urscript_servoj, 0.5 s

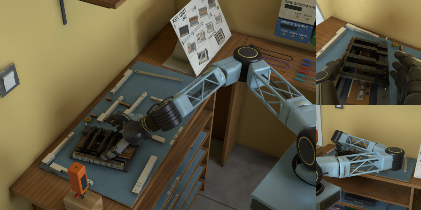R joints 34 93 92 126 -139 74 154, 723 309 75, 71 33 -63, 50 -86 12, 133, tips 0 -79 176, 30 77 178, 0 77 178, -30 77 178. Torso joints 447. Camera -124 1021 1223, 49 -57 -67, -76 -65 0
servoj([0.5923, 1.6178, 1.6048, 2.1929, -2.4262, 1.2967, 2.6793])
rq_move(32)
set_thumb([0.000, -0.079, 0.176])
set_index([0.030, 0.077, 0.178])
set_middle([0.000, 0.077, 0.178])
set_ring([-0.030, 0.077, 0.178])
set_torso([0.447])

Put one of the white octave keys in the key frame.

servoj([0.6010, 1.5879, 1.6586, 2.1744, -2.3519, 1.3078, 2.6496])
rq_move(0)
set_thumb([0.000, -0.099, 0.172])
set_index([0.030, 0.097, 0.174])
set_middle([0.000, 0.097, 0.174])
set_ring([-0.030, 0.097, 0.174])
set_torso([0.441])
